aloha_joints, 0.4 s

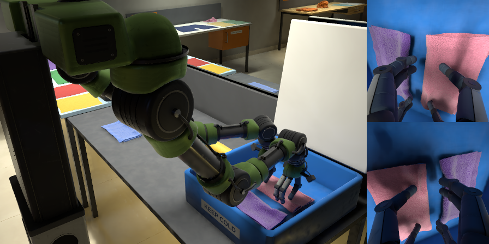R joints -10 31 63 -4 -72 -171, 651 -123 864, -29 0 -96, -96 -1 29, 44, tips 0 -31 145, 12 30 146, -12 30 146. L joints -20 40 48 -9 -66 -157, 660 8 862, -29 -1 -96, 96 2 -29, 44, tips 0 31 145, 12 -30 146, -12 -30 146. Torso joints 668. Base. Camera -189 -746 1644, 49 76 -42, 83 -56 -4
[-0.355, 0.697, 0.843, -0.156, -1.159, -2.734, 0.35, 0.000, 0.031, 0.145, 0.012, -0.030, 0.146, -0.012, -0.030, 0.146, -0.170, 0.549, 1.106, -0.063, -1.250, -2.976, 0.35, 0.000, -0.031, 0.145, 0.012, 0.030, 0.146, -0.012, 0.030, 0.146, 0.668, 0.000, 0.000, 0.000]

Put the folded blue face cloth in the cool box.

[-0.370, 0.573, 1.184, -0.185, -1.308, -2.757, 0.35, 0.000, 0.032, 0.145, 0.012, -0.030, 0.146, -0.012, -0.031, 0.146, -0.191, 0.466, 1.359, -0.086, -1.352, -2.966, 0.35, 0.000, -0.031, 0.145, 0.012, 0.030, 0.146, -0.012, 0.031, 0.146, 0.668, 0.000, 0.000, 0.000]
